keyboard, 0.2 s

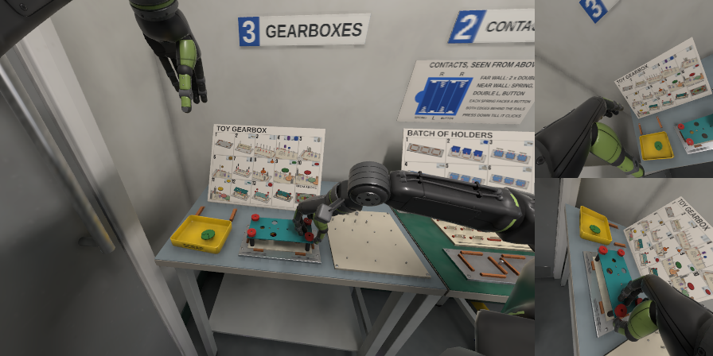R 110 381 367, 3 100 -2, -63 3 77, 30, tips 15 25 124, 24 69 125, 6 70 125, -10 40 64, -22 40 58. L -141 54 398, 1 100 -1, 10 -1 -100, 96, tips 15 12 123, 21 -106 124, 4 -106 125, -13 -107 121, -28 -104 102. Base. Camera 445, 0 50 87, 100 0 0

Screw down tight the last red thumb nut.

R> d1 q19 ring 0 0 1
